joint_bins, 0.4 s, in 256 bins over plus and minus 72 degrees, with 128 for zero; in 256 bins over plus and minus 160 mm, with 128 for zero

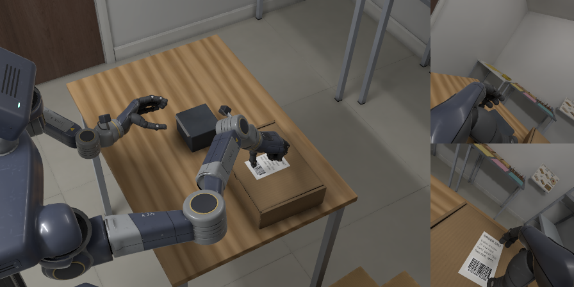R joints 7 92 -98 56 63 -58 58, 688 -10 131, 6 1 -100, 100 3 6, 68, tips 15 6 125, 24 89 126, 6 90 125, -10 40 62, -21 40 56. L joints 89 56 -132 129 -52 -70 166, 466 236 183, 91 -35 -21, -40 -89 -23, 70, tips 15 -4 125, 21 -89 126, 4 -89 126, -13 -89 122, -28 -91 108. Torso joints 553. Base. Camera 98 -898 1380, 29 60 -75, 90 -43 0

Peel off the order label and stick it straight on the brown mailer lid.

156 138 130 174 121 126 141 226 128 125 128 128 131 128 128 131 128 128 128 130 128 128 129 128 128 127 127 126 128 130 185 128 128 128 128 128 128 128 128 128 128 128 128 128 128 128 132 128 128 128
